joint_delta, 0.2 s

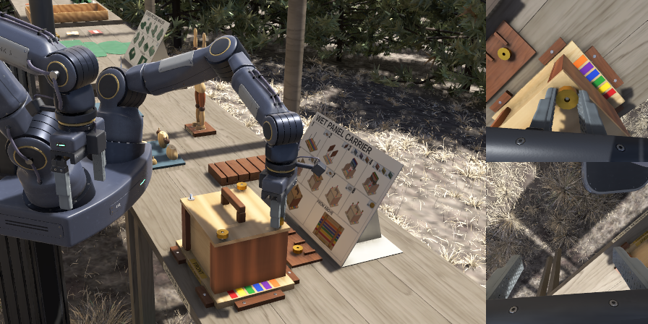R joints -15 -17 -28 115 -28 76 -7, 269 -372 1141, 0 0 -100, 0 100 0, 110. L joints -11 72 34 57 -52 75 -138, 571 -54 956, 0 0 -100, -13 -99 0, 26. Torso joints 592. Base. Camera 800 -1221 1629, -24 88 -41, 96 27 2

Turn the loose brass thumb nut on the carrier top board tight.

R500499501499500501500500 L495497486500513495655515 B500500500
